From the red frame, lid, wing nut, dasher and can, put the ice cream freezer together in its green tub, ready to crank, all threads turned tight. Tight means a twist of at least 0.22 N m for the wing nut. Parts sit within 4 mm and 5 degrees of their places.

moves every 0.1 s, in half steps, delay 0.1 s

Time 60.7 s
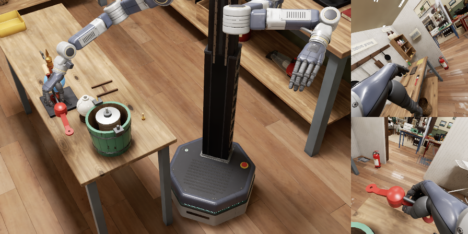C545 R367834610520593468415500447015t518532626i523563625m503562622r488565622l473583609e430775700 L597740530476588459544547577096t515512623i521394624m504394625r487393622l472396602e551709578

R543456506498476499500
R554456506498468499500
R561466506498464499500
R564476505498462499500
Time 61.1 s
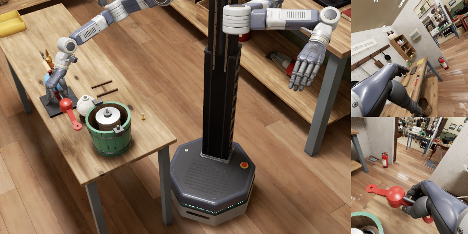C545 R375828611525593471424500435015t518532626i523564625m503562622r488565622l473583609e432775704 L597740531476588459544547577096t515512623i521394624m504394625r487393622l472396602e551709578

R564486505499462497500e503500506
R565490503499462497500e501498505
R564492505499462497500e501500503
R567490504499462497500e500500500
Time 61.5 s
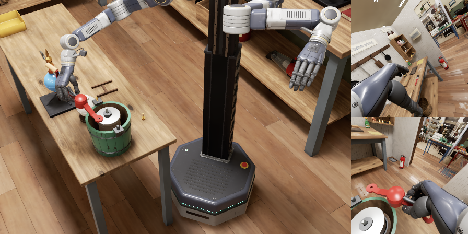C545 R388826612533592479445500416015t518532626i523564625m503562622r488565622l473583609e433775706 L597740531476588459544547577096t515512623i521394624m504394625r487393622l472396602e551709578

R567490504499462497500e499500497 L505498503
R567490504500462500500e498500496
R564492505500462500500e497500494
R562490504499462497500e493498492
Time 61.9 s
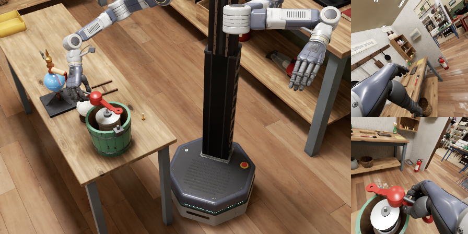C545 R403825613538592489472501404015t518532626i523564625m503562622r488565622l473583609e434776707 L597740531476588459544547577096t515512623i521394624m504394625r487393622l472396602e551709578

R562490504499462497500e491496488
R559492502501462498500e487494486
R553492501501462498500e484494479
R547492499501462498500e482492476
